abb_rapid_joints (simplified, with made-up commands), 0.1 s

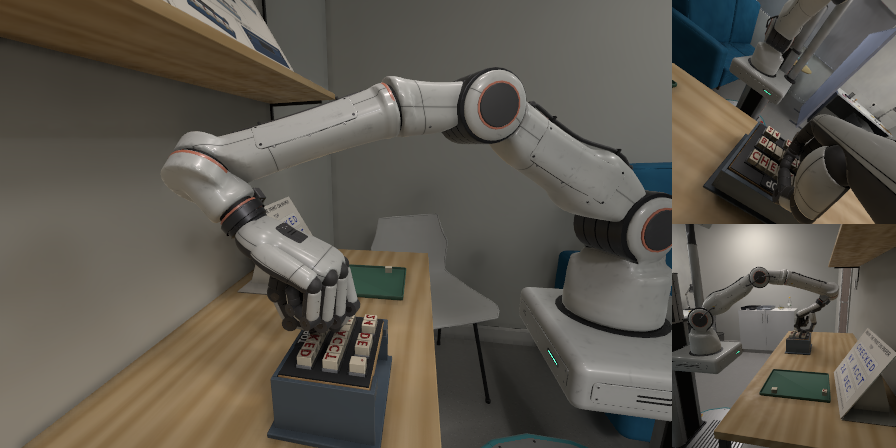R joints -23 50 55 -41 145 147, 559 257 101, -6 0 -100, -100 2 6, 0, tips 25 57 153, 28 73 155, 9 62 92, -14 58 82, -30 58 74. Torso joints 440. Base. Camera 418 679 379, 24 -94 -24, -97 -24 -3
MoveAbsJ [-23.1,50.2,55.4,-41.3,144.8,147.4], v10, fine, tool0;
g_MoveTo 0.0;
Set_thumb [24.9,57.1,152.6];
Set_index [27.6,73.1,154.5];
Set_middle [9.0,61.8,92.4];
Set_ring [-13.8,58.2,82.2];
Set_little [-30.4,57.9,74.5];
Set_torso [440.5];
Set_base [0.0,0.0,0.0];

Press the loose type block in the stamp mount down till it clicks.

MoveAbsJ [-23.0,50.5,54.9,-42.7,146.5,145.7], v60, fine, tool0;
Set_thumb [24.9,62.9,151.4];
Set_index [27.6,66.5,153.5];
Set_middle [9.0,62.7,89.7];
Set_ring [-14.8,60.2,80.2];
Set_little [-30.3,58.7,72.5];
Set_torso [439.6];
Set_base [0.2,0.0,0.0];
